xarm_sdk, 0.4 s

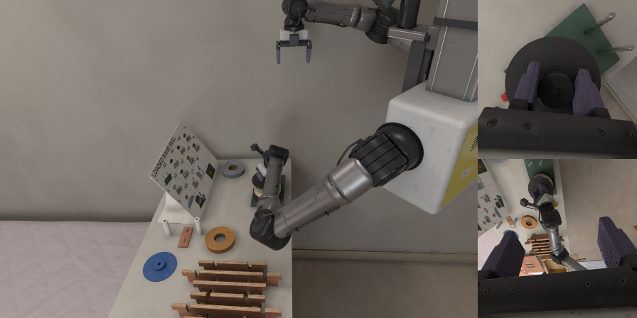R 546 29 574, -1 7 -100, -66 -75 -5, 94. L 550 196 125, 53 -2 -85, -5 -100 0, 43. Base. Camera -307 816 987, 70 -41 -59, -57 -81 -12
right.set_servo_cartesian([545.7, 28.7, 573.9, -177.4, 2.7, -41.0])
right.set_gripper_position(850)
left.set_servo_cartesian([550.2, 196.2, 124.8, -180.0, -31.9, -2.7])
left.set_gripper_position(387)
base.move(0.0, 0.0, 0.0)

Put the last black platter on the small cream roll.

right.set_servo_cartesian([545.8, 28.8, 574.0, -177.4, 2.7, -41.0])
left.set_servo_cartesian([550.3, 196.3, 117.6, -180.0, -31.8, -2.7])
left.set_gripper_position(265)
base.move(-0.2, 0.1, 0.0)
